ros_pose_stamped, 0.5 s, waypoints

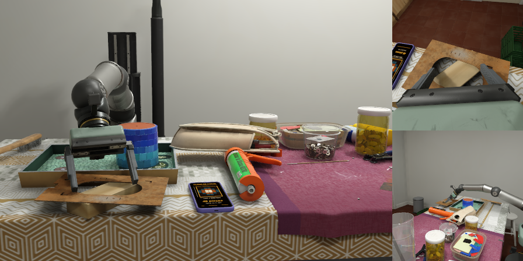R 908 43 809, 68 22 -70, 31 -95 0, 110. Base. Camera 1715 154 1070, -98 9 -19, 9 100 0
pose: {position: {x: 0.9077, y: 0.0433, z: 0.8087}, orientation: {x: -0.911, y: -0.146, z: -0.381, w: 0.061}}
gripper: {position: 0.1100}
base: {forward: 0.0000, left: 0.0000, turn_left: 0.000}

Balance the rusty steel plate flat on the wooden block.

pose: {position: {x: 0.9065, y: 0.0439, z: 0.8117}, orientation: {x: -0.912, y: -0.146, z: -0.379, w: 0.063}}
base: {forward: 0.0000, left: 0.0001, turn_left: 0.000}
